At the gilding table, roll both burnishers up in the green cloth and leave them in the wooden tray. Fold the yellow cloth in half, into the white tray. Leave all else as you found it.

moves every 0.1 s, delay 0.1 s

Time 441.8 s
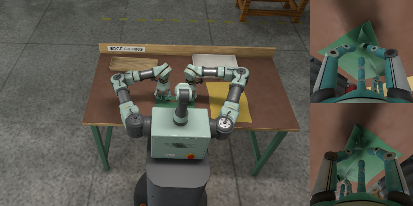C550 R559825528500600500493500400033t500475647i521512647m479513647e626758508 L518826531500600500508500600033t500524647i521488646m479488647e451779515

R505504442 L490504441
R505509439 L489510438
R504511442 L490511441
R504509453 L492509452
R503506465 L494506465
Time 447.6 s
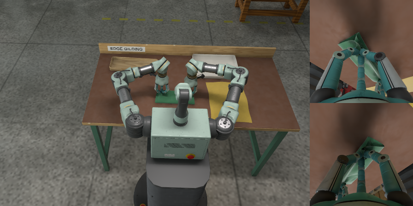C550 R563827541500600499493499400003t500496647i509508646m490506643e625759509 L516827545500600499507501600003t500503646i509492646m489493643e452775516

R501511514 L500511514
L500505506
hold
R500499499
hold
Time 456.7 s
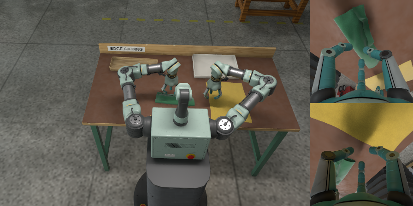C550 R597817525500600500493500400043t500471646i526515647m475515647e656753486 L530816535501600508507492599037t500514646i528483646m472484647e462768518

R500499499
L500499498
hold
hold
L499499499t500504499
Lt500506500
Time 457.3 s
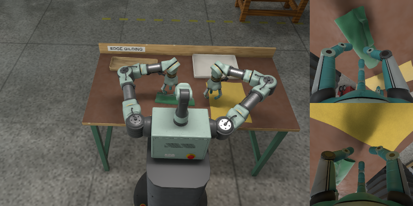C550 R597817525500600500493500400043t500471646i526515647m475515647e656753486 L530816535501600507507492599037t500514646i528483646m472484647e461767518

Lt500510503
Lt500512503
Lt500511502
Lt500509501
Lt500510501
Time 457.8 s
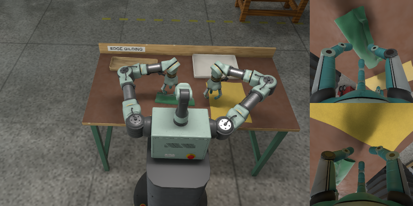C550 R597817525500600500493500400043t500471646i526515647m475515647e655753486 L530816535501600507507493599046t500528649i528483646m472484647e461767518

Lt500510501
Lt500509500
Lt500509499
Lt500508499
Lt500509499
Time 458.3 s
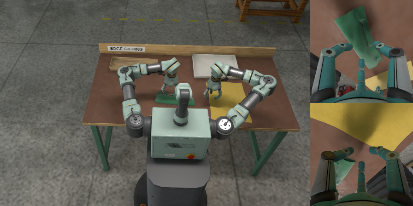C550 R597817525500600500493500400043t500471646i526515647m475515647e656753486 L530816535501600507507493599056t500543650i528483646m472484647e461767518

Lt500510499
Lt500510499
L502503496t500509498
L509510491500501500500t500507498
L519521483501502500500
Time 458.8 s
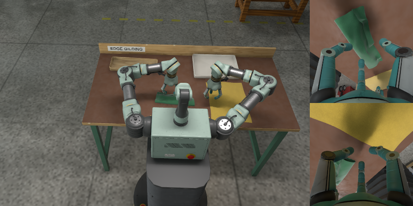C550 R597817525500600500493500400043t500471646i526515647m475515647e656753486 L530816535501600507507492599066t500558648i528483646m472484647e461767518

L528531477501503500500t500502500
L529536476501503500500
L523536479
L514532487
L505530493
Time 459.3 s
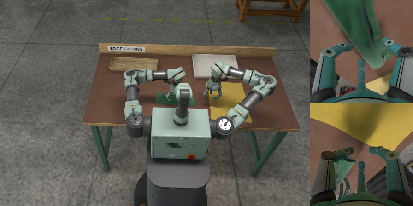C550 R597817525500600500493500400043t500471646i526515647m475515647e656753486 L540828527500600508510492599069t500562647i528483646m472484647e470776519

L501522497
L499513499
hold
hold
hold
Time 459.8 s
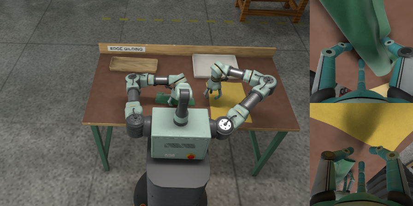C550 R597817525500600500493500400043t500471646i526515647m475515647e655753486 L541837526501600508510492599069t500562647i528483646m472484647e471783519

Lt500488500
Lt500485500
Lt500492502
Lt500495502
Lt500495502
